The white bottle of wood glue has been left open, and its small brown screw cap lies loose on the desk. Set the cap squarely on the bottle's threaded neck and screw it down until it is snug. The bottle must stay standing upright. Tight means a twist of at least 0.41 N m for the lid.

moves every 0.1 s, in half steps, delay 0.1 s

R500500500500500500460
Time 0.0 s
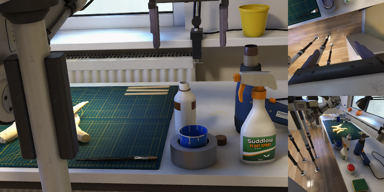C520 R521557464500600500599500486110e466529529

R503502503500496500460
R505504513500488500460
R511508534500472500500
R518512552500454500460
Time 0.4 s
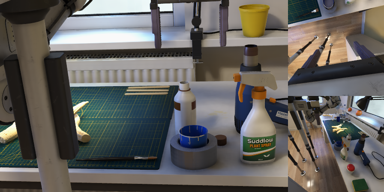C520 R521558465500600500600500492100e465529529

R528518579500434500467
R534522599500416500500e463510525
R539526614500402500500e470522528
R542530622500396500500e470516522
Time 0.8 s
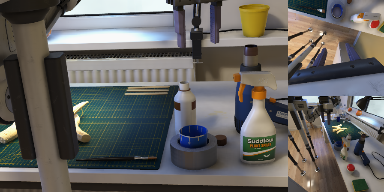C520 R527562482500600500591501541060e459529532

R545530624501394498500e470502513
R543528623501392498500e479500508
R543536623501392498500e495524515
R541548617500394500500e506532516
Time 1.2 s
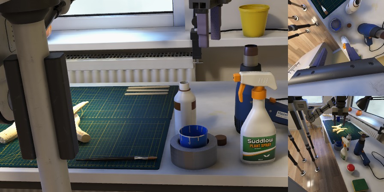C520 R536568507500600500539500592060e454531536

R537570602500414500500
R531590582500444500500
R522600558503472499500
R513598534
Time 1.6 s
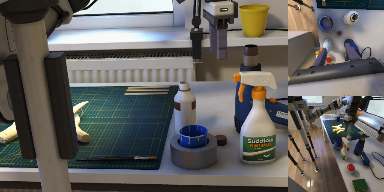C520 R543583527500600499486501599060e455538539

R506576516
R504552506
R504528502
R500512500
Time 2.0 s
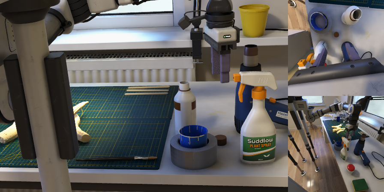C520 R544597530500600500485500599060e455545542

hold
hold
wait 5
R499508502
R498522504
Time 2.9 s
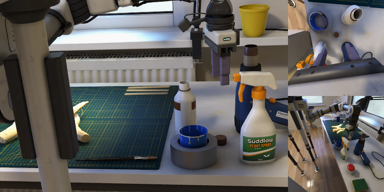C520 R544598530500600500485500599060e455546542

R498546504
R498568504
R499588502
R500598500
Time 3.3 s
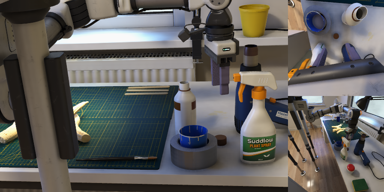C520 R544606531500600500485500599060e454550544

R502602501
R500598500
R500582500
R500564500
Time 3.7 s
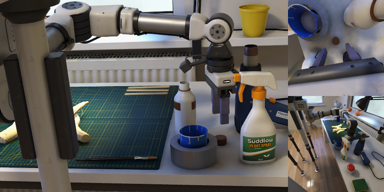C520 R544629531500600500485500599060e455561546

R500548500
R500538500
R500528500
R500522500
